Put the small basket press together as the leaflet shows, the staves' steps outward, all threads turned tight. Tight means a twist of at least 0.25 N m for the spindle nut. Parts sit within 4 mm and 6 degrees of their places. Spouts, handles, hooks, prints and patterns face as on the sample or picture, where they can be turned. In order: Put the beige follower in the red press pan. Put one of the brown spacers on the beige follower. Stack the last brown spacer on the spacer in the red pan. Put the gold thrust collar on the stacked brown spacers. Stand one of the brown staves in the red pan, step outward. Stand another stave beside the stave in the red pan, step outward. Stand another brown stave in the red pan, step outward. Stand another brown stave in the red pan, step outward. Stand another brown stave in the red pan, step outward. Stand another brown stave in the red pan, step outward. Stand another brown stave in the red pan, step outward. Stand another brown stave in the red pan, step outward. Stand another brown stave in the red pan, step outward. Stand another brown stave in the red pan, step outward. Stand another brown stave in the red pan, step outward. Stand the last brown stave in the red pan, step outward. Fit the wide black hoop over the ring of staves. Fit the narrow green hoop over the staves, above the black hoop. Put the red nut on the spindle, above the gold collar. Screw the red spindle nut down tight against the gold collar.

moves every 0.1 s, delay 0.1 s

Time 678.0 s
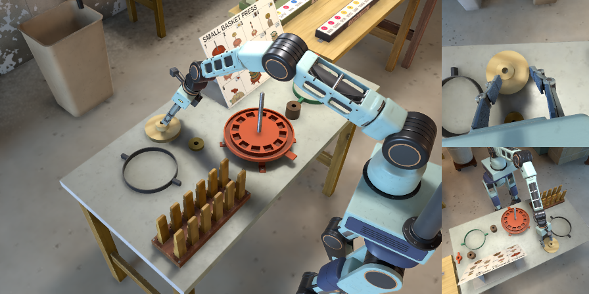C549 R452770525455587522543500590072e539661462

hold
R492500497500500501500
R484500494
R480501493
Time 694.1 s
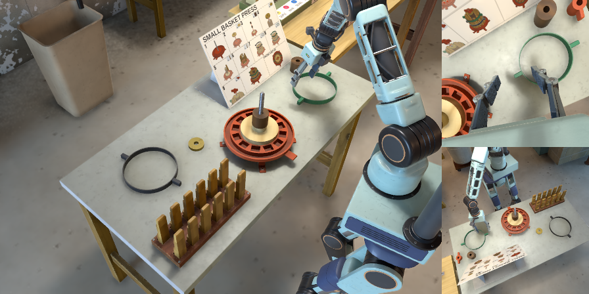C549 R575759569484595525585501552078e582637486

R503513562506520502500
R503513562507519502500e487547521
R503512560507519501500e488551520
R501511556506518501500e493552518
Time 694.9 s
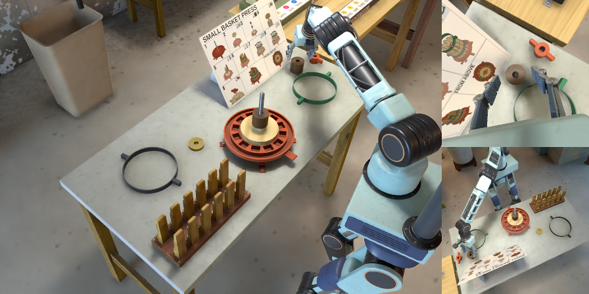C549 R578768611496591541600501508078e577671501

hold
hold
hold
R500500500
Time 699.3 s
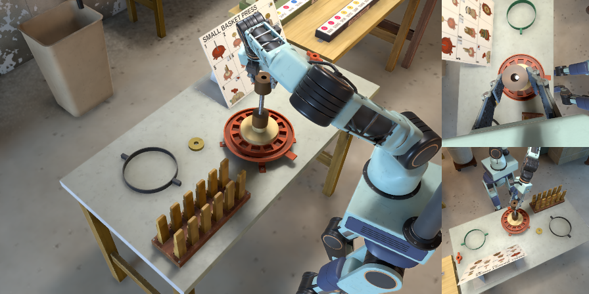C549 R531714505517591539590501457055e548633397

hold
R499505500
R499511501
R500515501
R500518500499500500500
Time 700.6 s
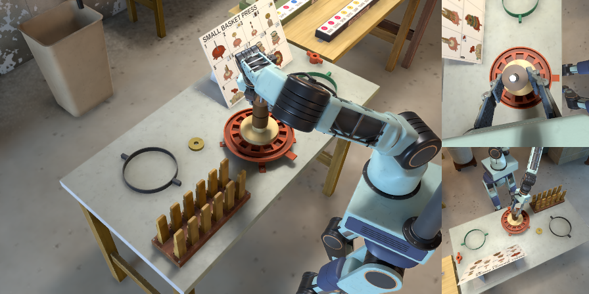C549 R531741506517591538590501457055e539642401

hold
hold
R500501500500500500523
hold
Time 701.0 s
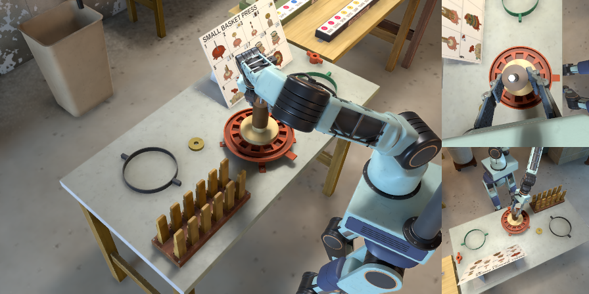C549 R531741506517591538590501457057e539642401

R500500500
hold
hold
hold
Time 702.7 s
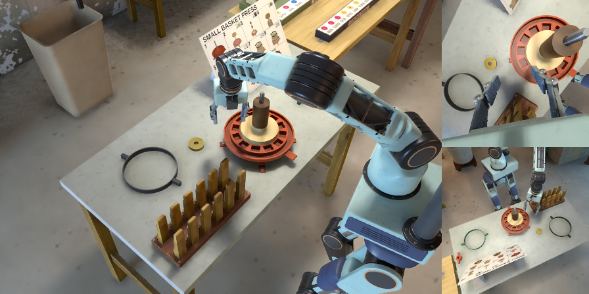C549 R498744493496598521597499523078e541637415

R452538521491474498500
R458545520491472497500
R469553516492473497500
R480554510494476497503
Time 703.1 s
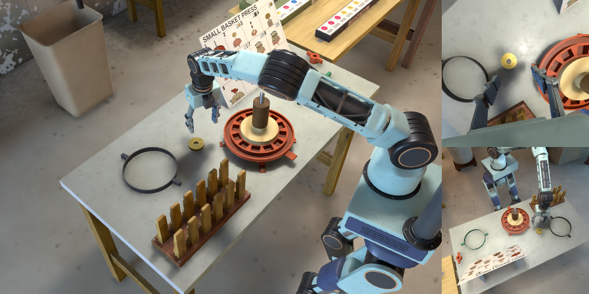C549 R478761501496600506580499559078e532657438

R490542505496483498500
R497527502498490499500
R500514501499495500500e498512504
hold
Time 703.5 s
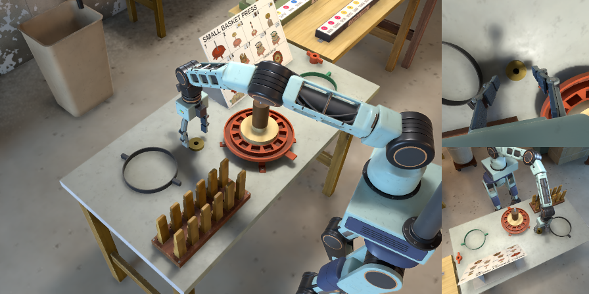C549 R474777502500600500565500576081e529669446

hold
hold
R501506500
R501513500
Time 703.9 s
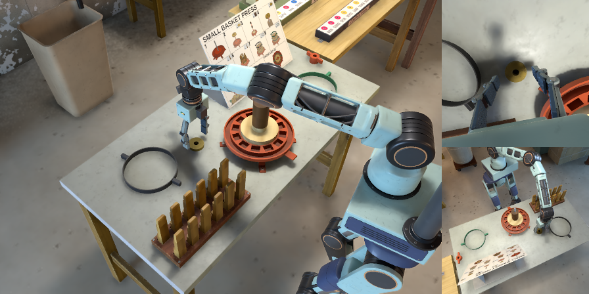C549 R474778503499600500565500576081e529670445

R501516501
R501514501500500501460
R500508500500500501460
R501503500500500500460
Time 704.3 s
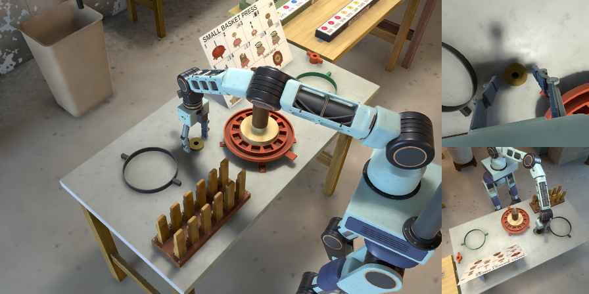C549 R475784503499600500565501576078e529673447

R500500500500500500460
R500500500500500500460
R500500500500500500490
R500499500500500500490
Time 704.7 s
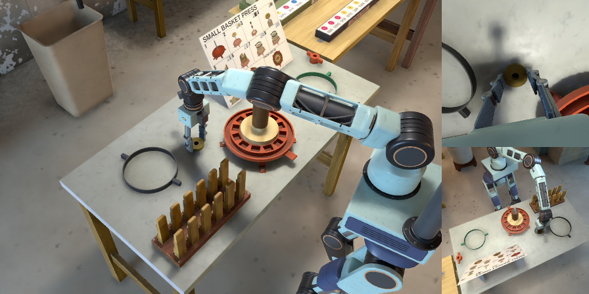C549 R475784503499600500565501576053e529673447

R500494500500500500490
R500485500
R500468500
R501452501
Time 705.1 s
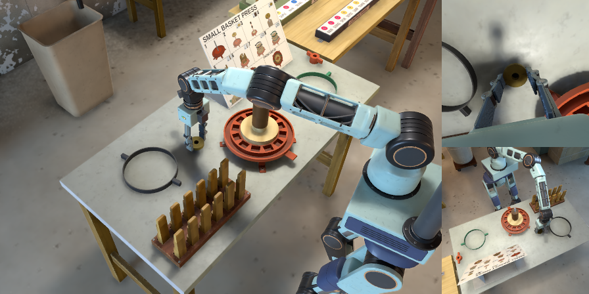C549 R475780503499600500565501576053e530668446

R505442501e508465491
R511439501e510463489
R518440500
R525442501
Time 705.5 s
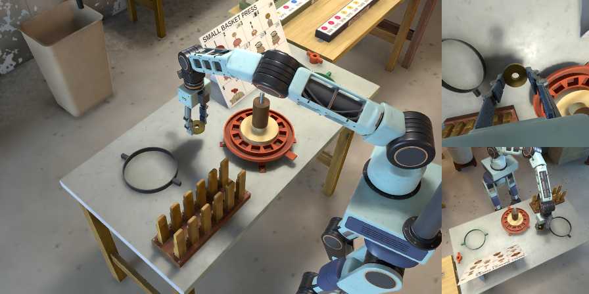C549 R478756503498600500565501576053e535651441

R533446502
R540452502
R548459502
R553465502e528464489
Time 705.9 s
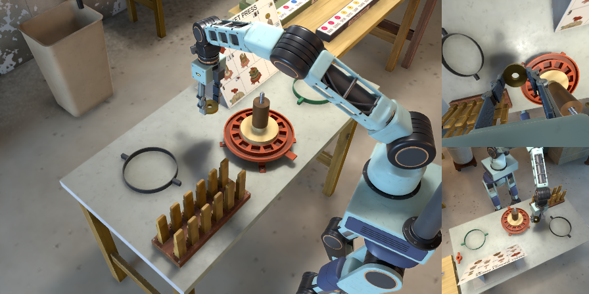C549 R493733504498600501565501576053e546632437

R556470502e529468490
R557474502e531469492
R556478502e531473494
R551484503
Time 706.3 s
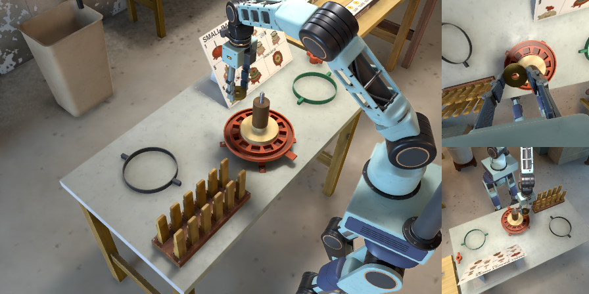C549 R517721505498600501565501576053e560618433

R537494502
R522501502
R509503501
hold
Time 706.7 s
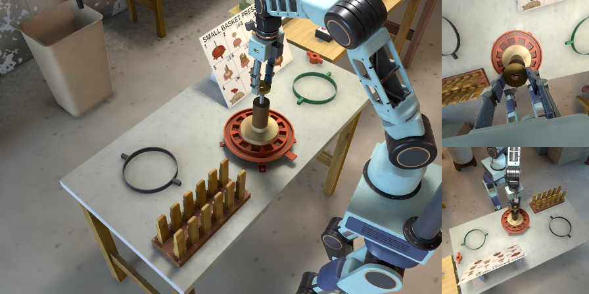C549 R531719506498600500565501576053e566614433

hold
hold
R500505500
R500511500
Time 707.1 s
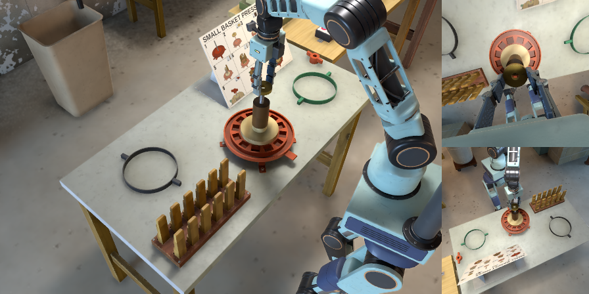C549 R532720506499600500565500576053e565615433

R499514499
R499515500
R500517500
R500519500
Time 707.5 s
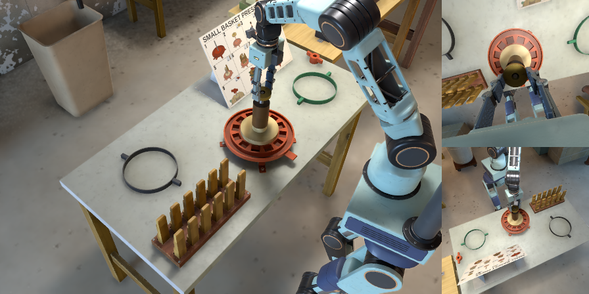C549 R531727506499600500565500576053e563617434

R500517499
R501513500
R501507500
hold
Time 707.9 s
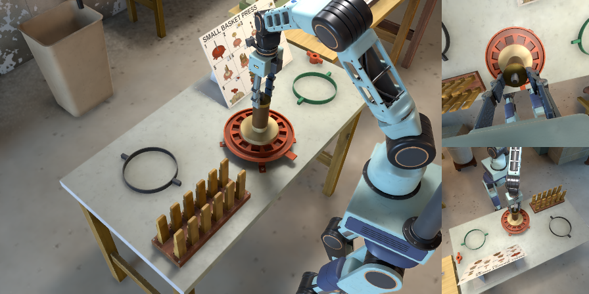C549 R531733506499600500565500576053e561618436

hold
R499501500500500500527
hold
hold
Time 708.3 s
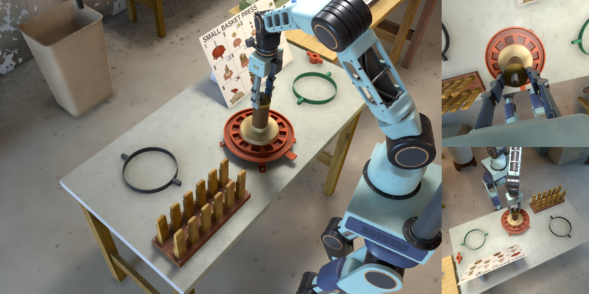C549 R531733506499600500565500576066e560619436

hold
hold
hold
R501496500
R501491500
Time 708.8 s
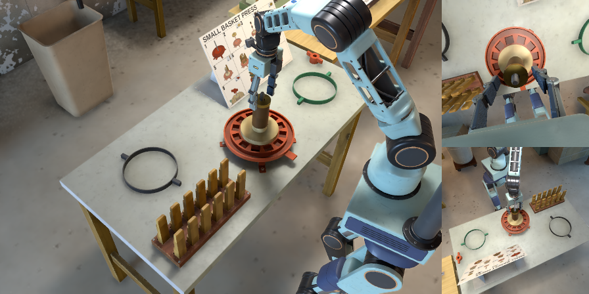C549 R531733506499600500565500576080e561618436

R499482496500495500495
R496474490500487500500e513489489
R493474479500479500487e517486485
R490481467500473500500
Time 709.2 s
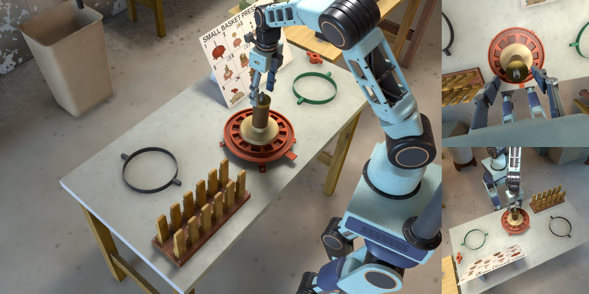C549 R530724504499600501555500584073e567614432

R487492457500469499490
R486501451500466499500
R484509446499466500490
R483513443499467500500
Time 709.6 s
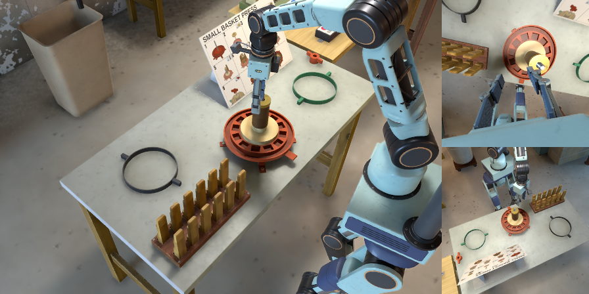C549 R525722484499600501509499600058e576608425

R483517444500468500489
R483520444500467500500e499500486
R485524447499466500489e493503487
R486528453499467500500
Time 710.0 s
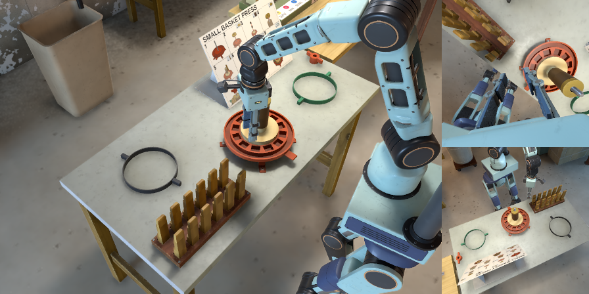C549 R518730459499600501460499592041e576608419

R489533463499471500493
R492539472499475500500
R495537484499483500500
R498530494500493501500
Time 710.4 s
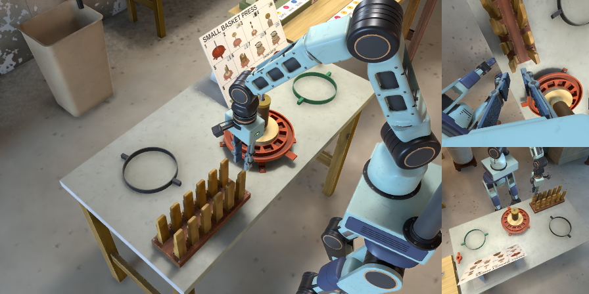C549 R514745444500600500427500568030e567613417

R500522499500499501500
R501515500
R500509501
hold
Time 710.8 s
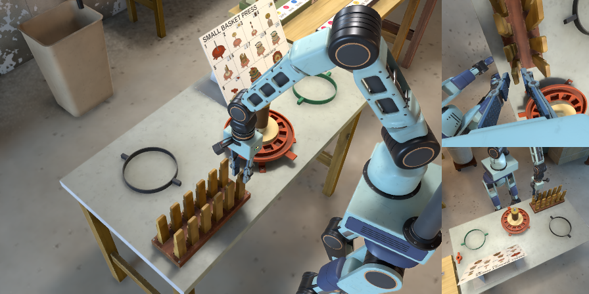C549 R514754443499600500424499566030e562616418

hold
hold
hold
R500500500500500500470
hold
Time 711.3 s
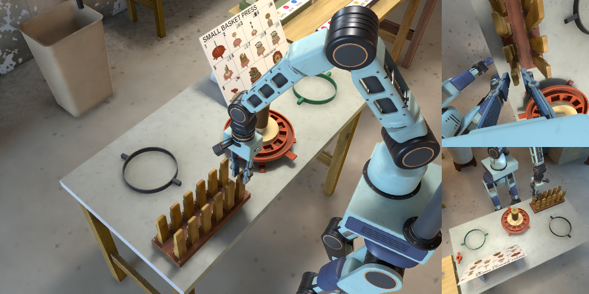C549 R513755443499600500425499566030e562616418

hold
hold
hold
hold
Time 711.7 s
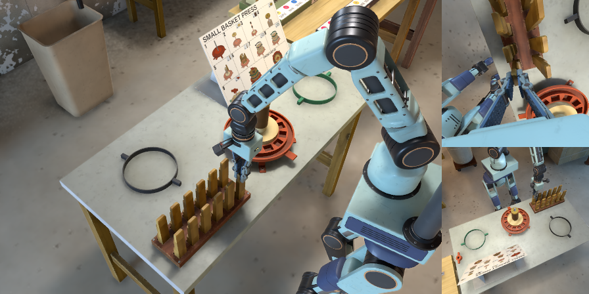C549 R513755443499600500425499566011e562616418

R500499500
R500494500
R500489500
R500482500
R500475501
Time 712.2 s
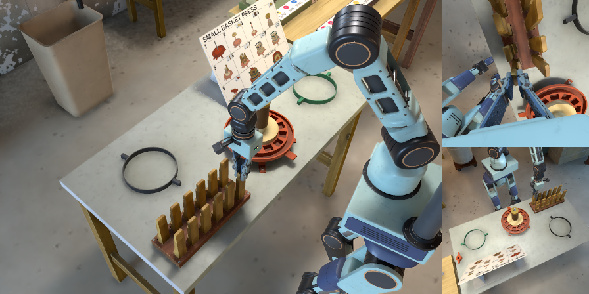C549 R514751443499600500425499566011e565613418

R501467508
R502463519
R502465536e514492509
R502472551e504498513
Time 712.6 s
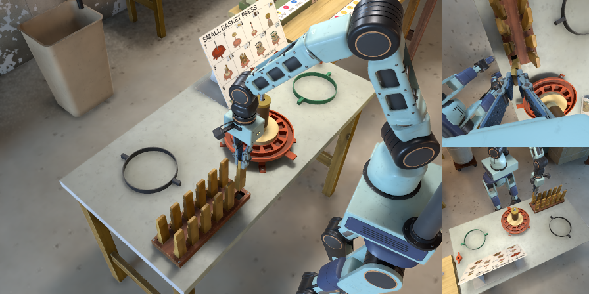C549 R514737449499600500424499566011e574609420

R502481559
R503488564
R504492565
R504495564
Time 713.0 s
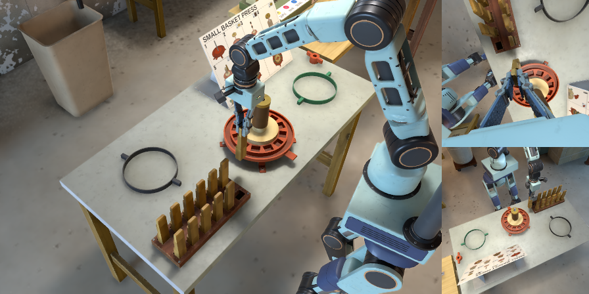C549 R515729475499600499425500566011e570611430

R503497565
R502499564e482518530
R503501563e482521531
R503504557
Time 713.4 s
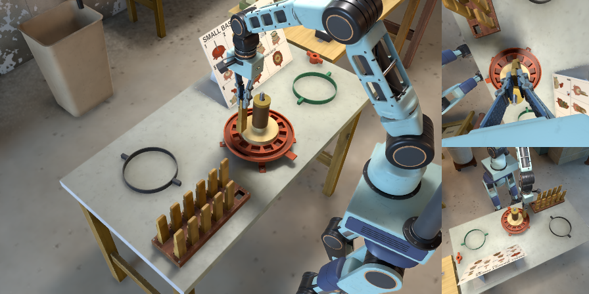C549 R516728504500600499424500566011e562619443

R502507541
R501509523
R500506508
R500502502
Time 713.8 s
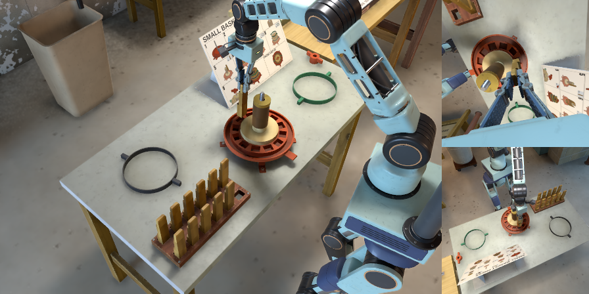C549 R517731519499600500424500566011e559625451

R500500500500499500500
hold
hold
R500505499
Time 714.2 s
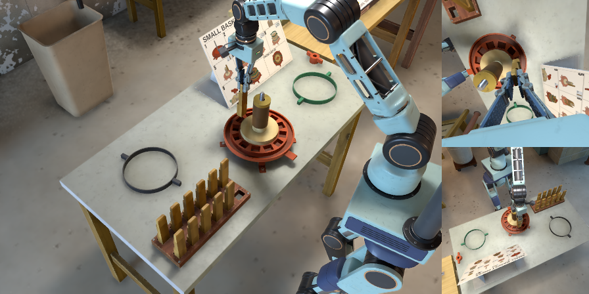C549 R516731519499600500424499565011e559625451

R499510499
R499514499
R499514499501501500500
R500514499
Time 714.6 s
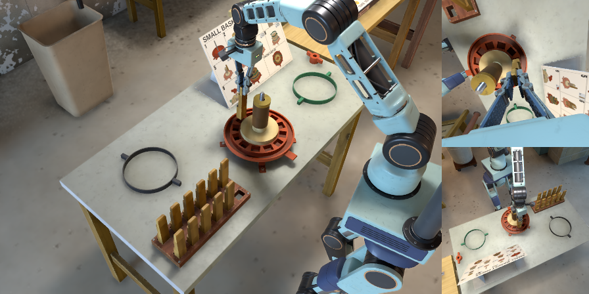C549 R516735519499600500424499565011e558626452

R500513499
R500514500
R500514500
R500509500
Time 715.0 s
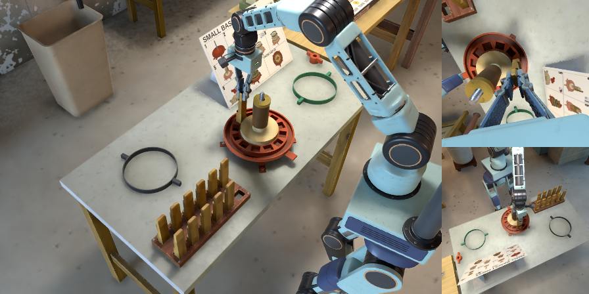C549 R516742519499600501424499565011e556628453

hold
hold
R500500500500500500519
hold
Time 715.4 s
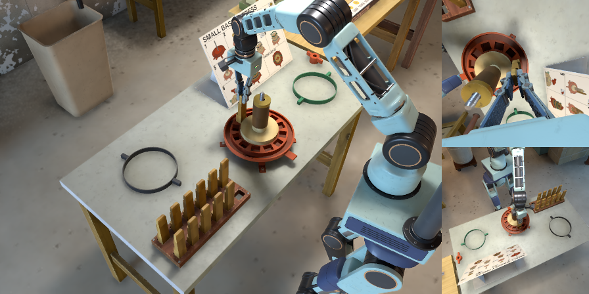C549 R516743519499600501424499565011e556629454

hold
hold
hold
R500496500
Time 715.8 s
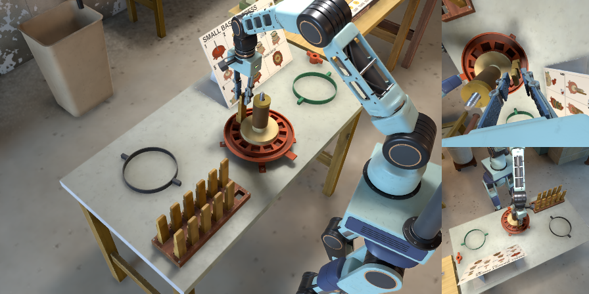C549 R516743519499600501424499565030e556629454

R500491500
R500484500
R499480498e503493492
R494479491
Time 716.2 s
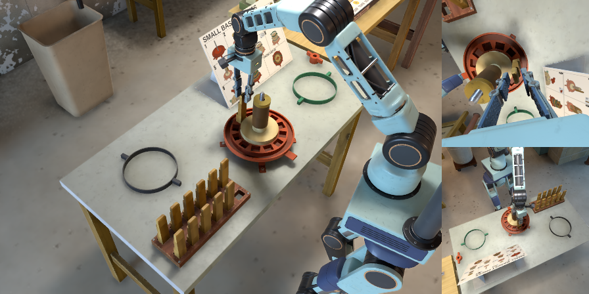C549 R516738519499600501424499566030e558626452

R487483481
R479492466
R471501452
R470508443
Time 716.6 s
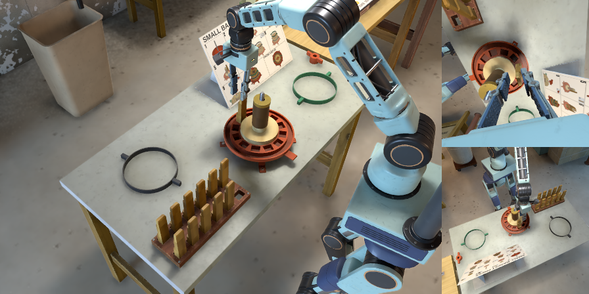C549 R509733508499600501424499566030e557623443

R473511440e493496468
R481512437e497495467
R489512436e502493469
R496513435e506491470
